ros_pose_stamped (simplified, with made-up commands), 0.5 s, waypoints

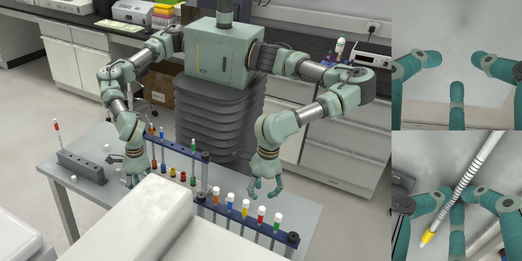R 564 -31 15, 0 2 -100, -100 3 0, 12, tips 0 -14 147, 12 7 147, -12 8 147. L 449 367 99, 0 0 -100, -78 -62 0, 38, tips 0 27 146, 23 -14 147, -24 -13 146. Base. Camera 1181 557 831, -71 -42 -57, -51 86 1
right_pose: {position: {x: 0.5642, y: -0.0308, z: 0.0151}, orientation: {x: -0.695, y: 0.719, z: 0.005, w: 0.007}}
right_gripper: {position: 0.0120}
right_thumb: {thumb_x: 0.0000, thumb_y: -0.0139, thumb_z: 0.1469}
right_index: {index_x: 0.0119, index_y: 0.0073, index_z: 0.1467}
right_middle: {middle_x: -0.0120, middle_y: 0.0075, middle_z: 0.1467}
left_pose: {position: {x: 0.4488, y: 0.3666, z: 0.0994}, orientation: {x: -0.900, y: 0.435, z: -0.002, w: 0.001}}
left_gripper: {position: 0.0381}
left_thumb: {thumb_x: 0.0000, thumb_y: 0.0267, thumb_z: 0.1461}
left_index: {index_x: 0.0233, index_y: -0.0137, index_z: 0.1466}
left_middle: {middle_x: -0.0239, middle_y: -0.0135, middle_z: 0.1463}
base: {forward: 0.0000, left: 0.0000, turn_left: 0.000}

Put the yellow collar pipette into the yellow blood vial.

right_pose: {position: {x: 0.5641, y: -0.0309, z: 0.0140}, orientation: {x: -0.695, y: 0.719, z: 0.006, w: 0.007}}
right_gripper: {position: 0.0000}
right_thumb: {thumb_x: 0.0000, thumb_y: -0.0154, thumb_z: 0.1466}
right_index: {index_x: 0.0050, index_y: 0.0030, index_z: 0.1468}
right_middle: {middle_x: -0.0041, middle_y: 0.0019, middle_z: 0.1472}
left_pose: {position: {x: 0.4487, y: 0.3668, z: 0.0994}, orientation: {x: -0.900, y: 0.435, z: -0.002, w: 0.001}}
left_gripper: {position: 0.0382}
left_thumb: {thumb_x: 0.0000, thumb_y: 0.0265, thumb_z: 0.1461}
left_index: {index_x: 0.0232, index_y: -0.0143, index_z: 0.1465}
left_middle: {middle_x: -0.0239, middle_y: -0.0133, middle_z: 0.1464}
